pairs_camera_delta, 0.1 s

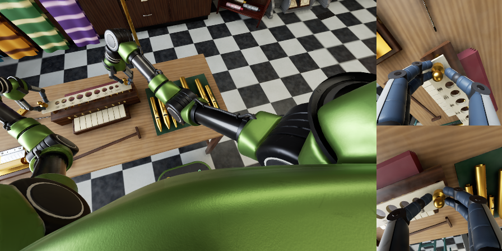R -323 -230 740, 1 37 93, 100 -8 2, 21, tips 0 -21 144, 12 16 146, -12 18 146. L -698 -104 690, 0 38 92, 27 -89 37, 22, tips 0 19 144, 12 -21 146, -12 -18 146. Base. Head -16 68. Camera 751, 0 -37 -93

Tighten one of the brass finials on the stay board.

R: position x=+0 y=+1 z=-1 rotation rx=-0.5 ry=-13.5 rz=-32.8 grip=-1 thumb thumb_x=+0 thumb_y=+1 thumb_z=+0 index index_x=+0 index_y=+0 index_z=+0 middle middle_x=+0 middle_y=+0 middle_z=+0 | L: position x=+0 y=-1 z=+1 rotation rx=+0.5 ry=-13.4 rz=-32.4 grip=-1 thumb thumb_x=+0 thumb_y=+0 thumb_z=+0 index index_x=+0 index_y=+1 index_z=+0 middle middle_x=+0 middle_y=+1 middle_z=+0 | base forward=+0 left=+0 turn_left=+0.0
